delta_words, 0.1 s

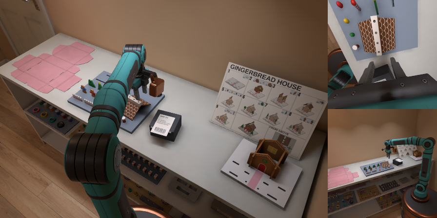R -145 819 893, 1 100 0, 54 -1 84, 45. Camera 959, -3 72 69, 100 5 0

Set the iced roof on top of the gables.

R left 49 down 16 away 30 cw 6 tipleft 1
